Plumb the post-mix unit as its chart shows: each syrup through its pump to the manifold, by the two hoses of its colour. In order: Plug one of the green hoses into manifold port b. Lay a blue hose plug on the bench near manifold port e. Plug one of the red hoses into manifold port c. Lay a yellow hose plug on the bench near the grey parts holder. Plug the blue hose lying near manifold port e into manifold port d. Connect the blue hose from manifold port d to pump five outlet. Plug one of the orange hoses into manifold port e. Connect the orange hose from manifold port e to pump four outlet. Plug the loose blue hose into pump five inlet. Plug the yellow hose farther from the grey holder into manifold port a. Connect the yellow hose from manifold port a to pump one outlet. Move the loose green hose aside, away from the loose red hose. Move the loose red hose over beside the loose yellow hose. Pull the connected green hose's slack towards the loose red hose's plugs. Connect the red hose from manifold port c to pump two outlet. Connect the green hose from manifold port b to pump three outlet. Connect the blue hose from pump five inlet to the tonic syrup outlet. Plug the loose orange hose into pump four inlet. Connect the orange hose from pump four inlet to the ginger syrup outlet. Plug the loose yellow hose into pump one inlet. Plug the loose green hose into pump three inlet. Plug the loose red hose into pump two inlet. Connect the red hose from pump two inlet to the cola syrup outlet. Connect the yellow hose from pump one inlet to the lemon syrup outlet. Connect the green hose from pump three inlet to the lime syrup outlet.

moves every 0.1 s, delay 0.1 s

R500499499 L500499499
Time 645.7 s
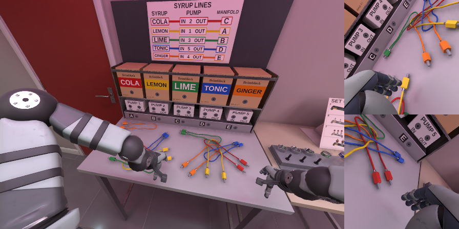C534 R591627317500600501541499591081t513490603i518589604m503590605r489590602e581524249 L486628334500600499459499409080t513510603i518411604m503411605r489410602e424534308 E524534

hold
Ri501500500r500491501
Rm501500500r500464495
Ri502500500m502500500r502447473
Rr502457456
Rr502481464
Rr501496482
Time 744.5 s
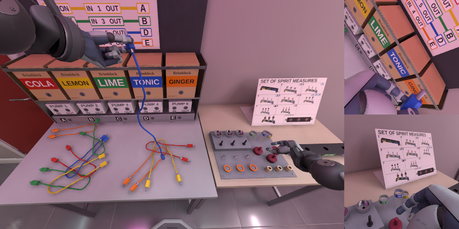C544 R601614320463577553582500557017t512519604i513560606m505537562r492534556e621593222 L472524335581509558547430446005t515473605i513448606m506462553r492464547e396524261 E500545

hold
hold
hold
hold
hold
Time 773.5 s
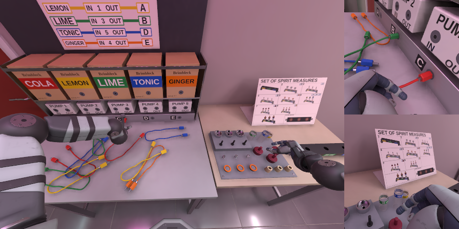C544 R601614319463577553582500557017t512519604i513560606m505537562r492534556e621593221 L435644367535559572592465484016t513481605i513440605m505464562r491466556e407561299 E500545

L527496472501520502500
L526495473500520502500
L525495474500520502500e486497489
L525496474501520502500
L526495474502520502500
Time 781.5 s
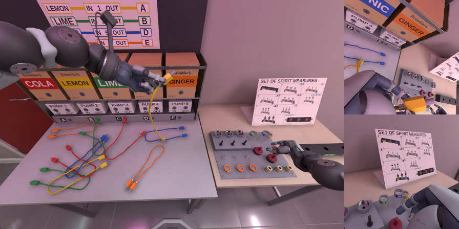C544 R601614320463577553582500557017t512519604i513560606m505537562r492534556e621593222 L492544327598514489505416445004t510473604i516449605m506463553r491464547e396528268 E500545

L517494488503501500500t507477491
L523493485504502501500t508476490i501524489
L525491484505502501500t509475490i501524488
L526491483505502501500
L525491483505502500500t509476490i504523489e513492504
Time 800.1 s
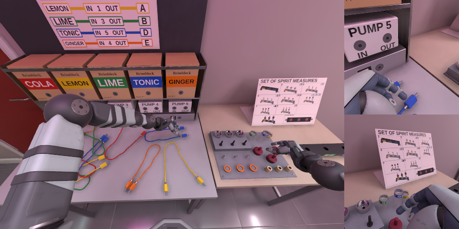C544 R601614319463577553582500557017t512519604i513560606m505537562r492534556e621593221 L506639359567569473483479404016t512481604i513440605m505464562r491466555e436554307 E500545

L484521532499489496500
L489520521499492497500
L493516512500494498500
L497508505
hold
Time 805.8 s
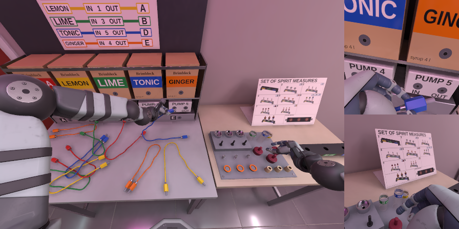C544 R601614319463577553582500557017t512519604i513560606m505537562r492534556e621593221 L492611368574559532549484414005t511473603i517449605m506462552r491464547e429533296 E500545

L472478484502480497500t509471486
L474488488501479498500
L475498492499479498500
L477507496498479497500
L479517500497479496500
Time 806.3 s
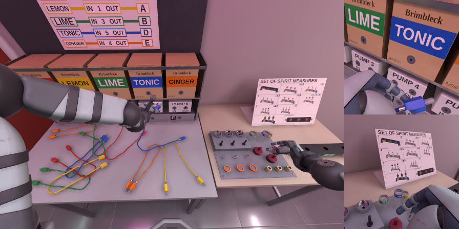C544 R601614320463577553582500557017t512519604i513560606m505537562r492534556e621593222 L477601361559555559577484438005t510473604i514449604m506462552r491464547e432523288 E500545

L480524503496480495500
L481529505495480495500t508473488i503524488
L483534506494481495500t508481493i502517493
L488541508493483495500t507487496i500511496
L493548511491486496500
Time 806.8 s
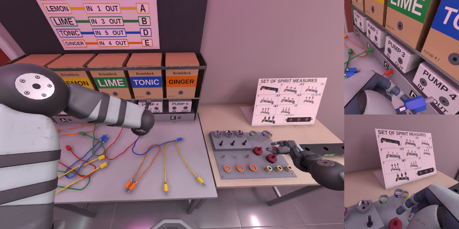C544 R601614320463577553582500557017t512519604i513560606m505537562r492534556e621593221 L466614364539557572592473471005t512473604i515449605m506462552r491464547e442531296 E500545

L499551513490489497500
L502551515490492497500t501485495i502512496
L502544517492494497500t501482493i503515494
L501534518494496498500t500479491i503519492
L500525518497497498500t501476490i504522490
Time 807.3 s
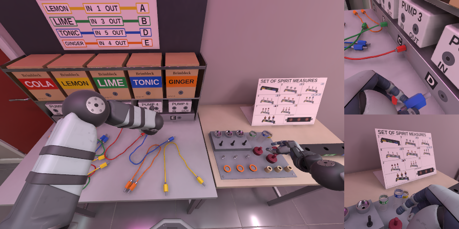C544 R601615319463577553582500557017t512519604i513560606m505537562r492534556e621593221 L465641372529567569593465495006t516474604i513448605m506462552r491464547e449551306 E500545

L499518518499497499500t501474488i505525488
L499513514499498499500t501475489i505523489
L499508509t500483494i503516494
L499503504t499488496i502512496
hold
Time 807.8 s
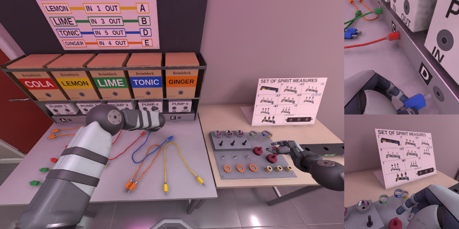C544 R601615319463577553582500557017t512519604i513560606m505537562r492534556e621593221 L466651380527569567593463501005t515473604i513448605m506462552r491464547e453563309 E500545

L499499499
L499499499500499500500
hold
hold
hold
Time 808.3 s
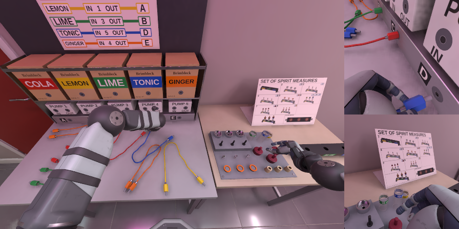C544 R601614319463577553582500557017t512519604i513560606m505537562r492534556e621593221 L466651381527569567593463502006t513474604i513448605m506462552r491464547e454563309 E500545

hold
hold
L499499500
L499500502
L499501503501499500500
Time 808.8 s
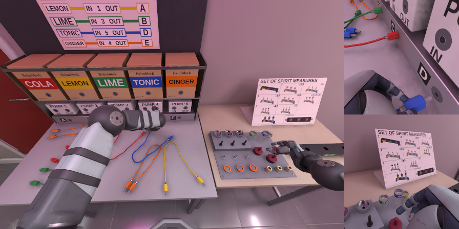C544 R601614319463577553582500557017t512519604i513560606m505537562r492534556e621593221 L466651381527569567593463502006t513474604i513448605m506462552r491464547e454564309 E500545

L498500504
L498500503
L498500502500499500500
L499500502
L499499504
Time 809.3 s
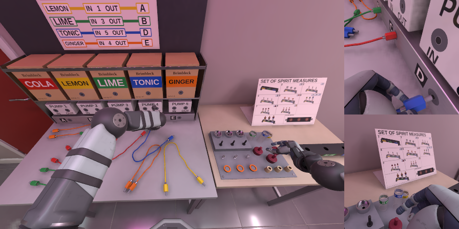C544 R601614319463577553582500557017t512519604i513560606m505537562r492534556e621593221 L465652384525569568593463503006t513474604i513448605m506462552r491464547e455566309 E500545

L499499504502500500500
L499499502503499500500
L499499501504498500500
L499499501505498500500t502486496i502514495
L499500501504499500500t503483494i503517493
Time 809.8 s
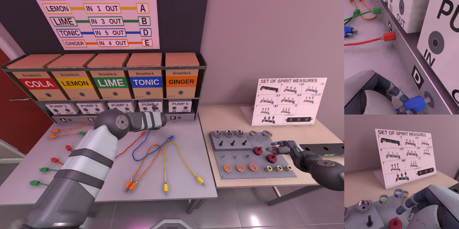C544 R601614319463577553582500557017t512519604i513560606m505537562r492534556e621593221 L465652386524566572593463503006t512473604i513448605m506462552r491464547e456567309 E500545

Lt504480492i504520491
Lt504477490i504523489
Lt505474488i505525487
L500498501501500499500t506467482i506532481
L500498502503499499500t508460474i508539472
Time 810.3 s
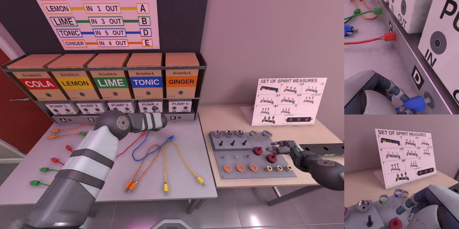C544 R601614319463577553582500557017t512519604i513560606m505537562r492534556e621593221 L465652386524564573593463503005t512473603i514448605m506462552r491464547e456568309 E500545

L501498502506498500500t508459472i509539470
L502498503507497500500t509458472i510541469
L502498503508497500500t509459471
L502498504510496500500t509460472
L502499505511496500500
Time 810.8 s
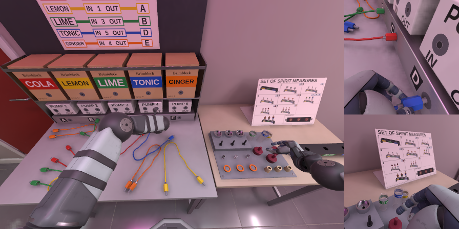C544 R601614320463577553582500557017t512519604i513560606m505537562r492534556e621593222 L466652387520556580593462503002t511468602i513444605m506462552r491464547e458570309 E500545

L502497507
L502496507
L503495509502500500500
L503495511
L503496511
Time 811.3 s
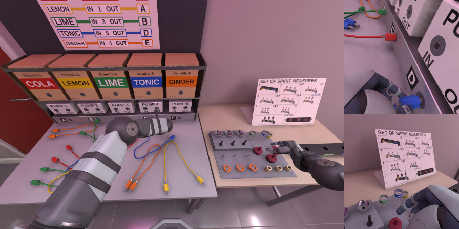C544 R601614320463577553582500557017t512519604i513560606m505537562r492534556e621593222 L468651389517550585593462503000t511464601i512441605m506462552r491464547e461574309 E500545

L502496511t509467475i512549468
L502495512
L502495513
L502494513
L502495511
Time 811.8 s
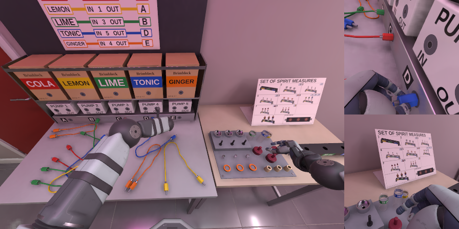C544 R601614320464577553582500557017t512519604i513560606m505537562r492534556e621593223 L469651391517551585593463504000t511461600i512438605m506462552r491464547e463576309 E500545

L502494511t508470478
L501494511
L501494511
hold
hold
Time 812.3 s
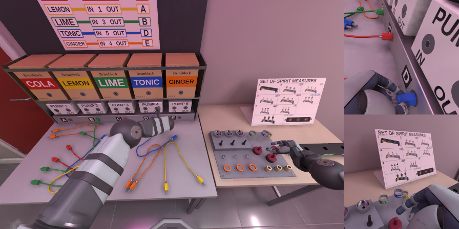C544 R601614320463577553582500557017t512519604i513560606m505537562r492534556e621593223 L469651392517551584593463504000t510459599i511435605m506462552r491464547e464576309 E500545

hold
L497498506t508475481i511551473m500500501
L493500502t506488493i508541485m500501504r500501503
L491502499t503510503i503518498m500501507r500502505
L491503498t502519504i501504500m500502507r500501505
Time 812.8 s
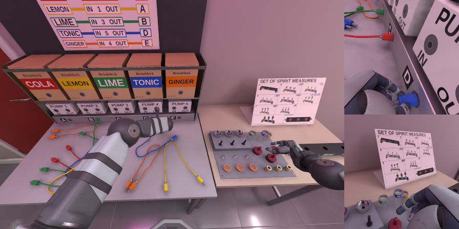C544 R601615320463577553582500557017t512519604i513560606m505537562r492534556e621593222 L467651390517550585593462504000t511464601i512440605m506463555r491464548e462575309 E500545

Lt502517503i501499500r500501506
L498499497t501515502m500501503r500501507
L499495491499501500500t500506501r500500507
L498491484497502500500t499500500m500499502
L499486477495502500500
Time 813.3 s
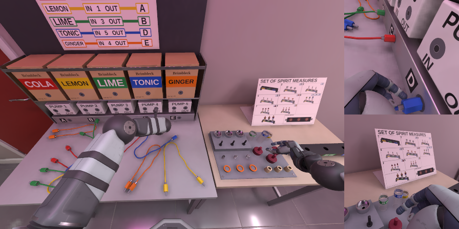C544 R601615319463577553582500557017t512519604i513560606m505537562r492534556e621593221 L466650387518551584593462503019t513484605i513440605m506464561r491466557e459572309 E500545

L499481472494502499500r500500499
L501478465495502499500t500499500r500500497
L502477460497501500500
L503476457498500500500
L503475455
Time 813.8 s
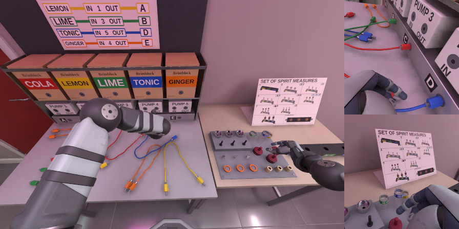C544 R601614319463577553582500557017t512519604i513560606m505537562r492534556e621593221 L467640370521557579593462503017t512481604i513440605m506463563r491466556e453556307 E500545

L503474454499500500500e506467486
L503475454498500500500e515463481
L503475454e517464478
L503476455499499500500e517467476
L502481464e516473477
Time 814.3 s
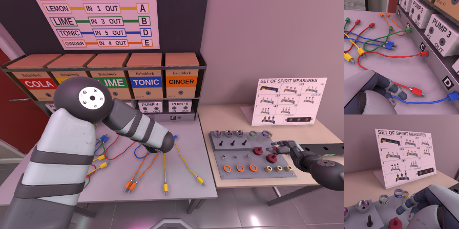C544 R601614319463577553582500557017t512519604i513560606m505537562r492534556e621593221 L469628348522558578592462503017t512481604i513440605m506463563r491466556e456537299 E500545

L501487475499499500500
L500493487
hold
hold
hold
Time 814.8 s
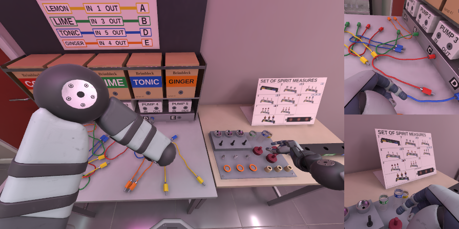C544 R601614320463577553582500557017t512519604i513560606m505537562r492534556e621593222 L469621337521559578592462504017t512481604i513440605m506463563r491466556e460529292 E500545

B500499500
B501493501
B502481502
B502469504
B503459505
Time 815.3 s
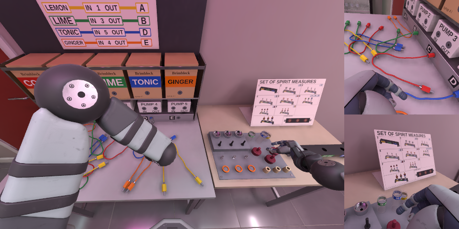C544 R602614320464577553583500557017t512519604i513560606m505537562r492534556e622593222 L471622337521559578592461504017t512481604i513440605m506463563r491466556e461529292 E500545

B504454505
B504454505
B503459505
B503468504
B502481503
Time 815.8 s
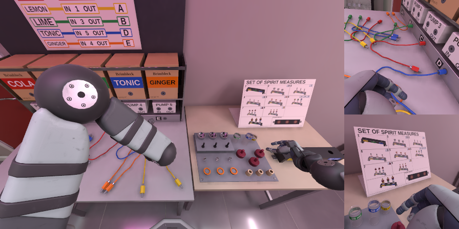C544 R600615320463576553582501557017t512519604i513560606m505537562r492534556e617593221 L469621337520559578593463504017t512481604i513440605m506463563r491466556e457529292 E500545

hold
hold
hold
hold
hold
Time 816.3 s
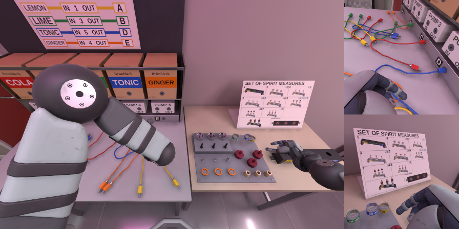C544 R601614319464577553582500557017t512519604i513560606m505537562r492534556e622592222 L469622337521559578592462504017t512481604i513440605m506463563r491466556e461529292 E500545

hold
hold
hold
hold
hold
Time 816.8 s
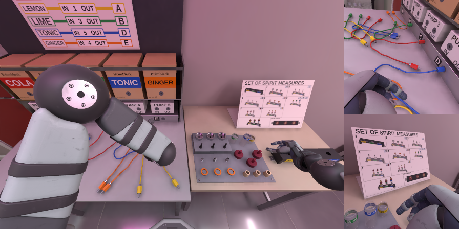C544 R601614320463577553582500557017t512519604i513560606m505537562r492534556e621593222 L469621337521559578592462504017t512481604i513440605m506463563r491466556e460529292 E500545

L498505501500505501500
L497510504500511502500
L495513506499515502500
L493514507499517502500
L493513507499518503500
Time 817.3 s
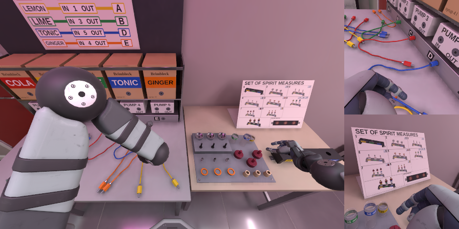C544 R601614320463577553582500557017t512519604i513560606m505537562r492534556e621593222 L468626339532561573593464489017t512481604i513440605m506463563r491466556e457531294 E500545

L494512507500519503500
L495511507500519503500
L495511507500519503500
L494511507500519503500
L494512507500519503500
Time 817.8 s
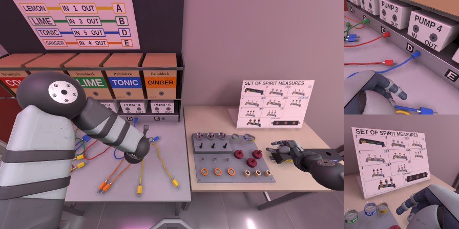C544 R601614320463577553582500557017t512519604i513560606m505537562r492534556e621593222 L467633343552564557585469457017t512481604i513440605m506463563r491466556e444534298 E500545

L494513507500519503500
L495515506501519503500
L495519506501519503500
L496522506501519503500
L497521505501515502500
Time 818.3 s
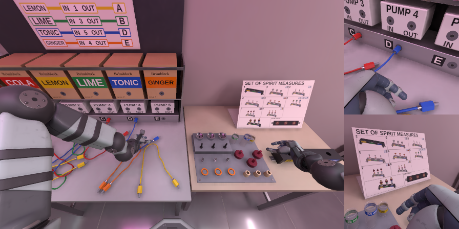C544 R601614319463577553582500557017t512519604i513560606m505537562r492534556e621593222 L465642347564566538567474431017t512481604i513440605m506463563r491466556e423542299 E500545

L498518502501510501500
L499511500501506500500
hold
hold
hold
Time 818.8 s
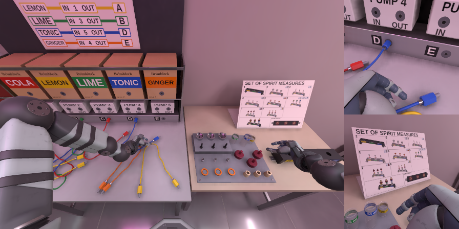C544 R601614319463577553582500557017t512519604i513560606m505537562r492534556e621593221 L465649347568567530558476422017t512481604i513440605m506463563r491466556e417549300 E500545

hold
hold
L504501506499500501500
L509503514498499502500
L513506519498499502500
L515508521498499502500
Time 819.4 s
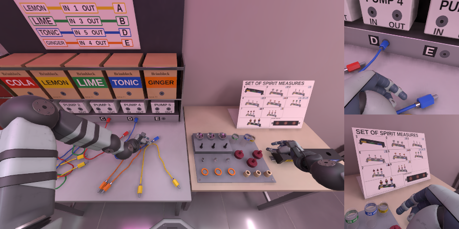C544 R601614320464577553582500557017t512519604i513560606m505537562r492534556e621593222 L467649351567568529559476423017t512481604i513440605m506463563r491466556e421550302 E500545

L511510515
L504513507499500501500
L500514501500500501500
L499513499
L499510498
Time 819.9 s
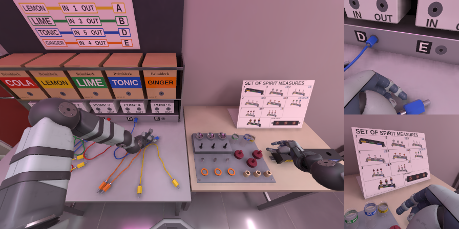C544 R601614319463577553582500557017t512519604i513560606m505537562r492534556e621593221 L472656357565571528560475424017t512481604i513440605m506463563r491466556e427555306 E500545

L499507499
Li499499500
L500504498
hold
Li498497501
